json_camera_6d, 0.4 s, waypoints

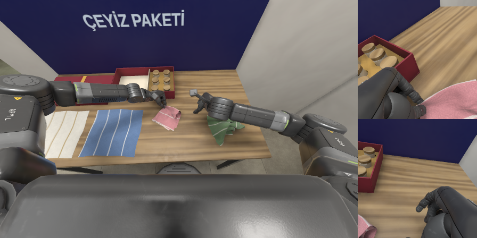R 95 -63 619, -36 33 87, 37 -81 46, 33, tips 15 14 124, 16 80 125, 6 43 75, -10 40 66, -21 39 59. L -87 -83 725, 31 58 75, -41 80 -44, 0, tips 15 -37 125, 17 -52 126, 6 -45 63, -10 -43 56, -22 -41 51. Base. Head 0 60. Camera 614, 0 -49 -87
{"right": {"position": [0.095, -0.063, 0.619], "rotation": [-0.855, -0.491, -0.168, 0.373, -0.807, 0.458], "gripper": 0.033, "thumb": [0.015, 0.014, 0.124], "index": [0.016, 0.080, 0.125], "middle": [0.006, 0.043, 0.075], "ring": [-0.010, 0.040, 0.066], "little": [-0.021, 0.039, 0.059]}, "left": {"position": [-0.087, -0.083, 0.725], "rotation": [0.855, 0.170, -0.490, -0.413, 0.796, -0.443], "gripper": 0.000, "thumb": [0.015, -0.037, 0.125], "index": [0.017, -0.052, 0.126], "middle": [0.006, -0.045, 0.063], "ring": [-0.010, -0.043, 0.056], "little": [-0.022, -0.041, 0.051]}, "base": [0.000, 0.000, 0.000], "head": [0.000, 1.046]}

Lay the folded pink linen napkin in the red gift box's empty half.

{"right": {"position": [0.005, -0.052, 0.647], "rotation": [-0.805, -0.571, -0.160, 0.463, -0.774, 0.432], "gripper": 0.034, "thumb": [0.015, 0.013, 0.124], "index": [0.016, 0.080, 0.125], "middle": [0.006, 0.043, 0.075], "ring": [-0.010, 0.040, 0.066], "little": [-0.021, 0.039, 0.059]}, "left": {"position": [-0.088, -0.083, 0.726], "rotation": [0.854, 0.170, -0.491, -0.413, 0.796, -0.443], "gripper": 0.000, "thumb": [0.017, -0.061, 0.116], "index": [0.021, -0.028, 0.116], "middle": [0.006, -0.045, 0.063], "ring": [-0.010, -0.043, 0.056], "little": [-0.021, -0.041, 0.051]}, "base": [0.000, 0.000, 0.000], "head": [0.000, 1.046]}
